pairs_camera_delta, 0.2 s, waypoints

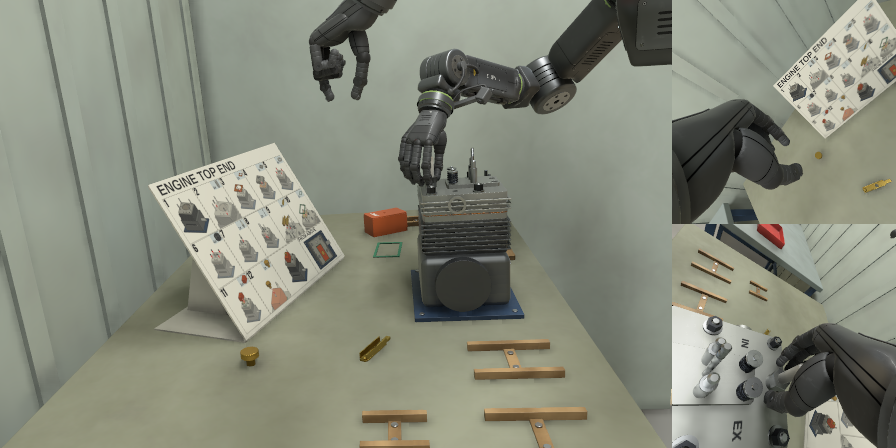R 168 -82 1040, 9 96 27, -57 27 -78, 30, tips 12 17 104, 18 60 105, 3 60 105, -11 61 102, -23 62 92. L 9 -176 787, 8 96 27, 90 5 -43, 14, tips 12 -21 104, 13 -59 106, 5 -37 62, -8 -33 55, -18 -33 50. Base. Camera 1184, -8 -96 -27

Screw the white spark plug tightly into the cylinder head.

R: position x=+0 y=+0 z=+0 rotation rx=-1.4 ry=-16.3 rz=-4.7 thumb thumb_x=+0 thumb_y=+0 thumb_z=+0 index index_x=+0 index_y=+0 index_z=+0 middle middle_x=+0 middle_y=+0 middle_z=+0 ring ring_x=+0 ring_y=+0 ring_z=+0 little little_x=+0 little_y=+0 little_z=+0 | L: position x=+0 y=+0 z=+0 grip=+1 thumb thumb_x=+0 thumb_y=+0 thumb_z=+0 index index_x=-1 index_y=+0 index_z=+0 middle middle_x=+0 middle_y=+0 middle_z=+0 little little_x=+0 little_y=+0 little_z=-1 | base forward=+0 left=+0 turn_left=+0.0
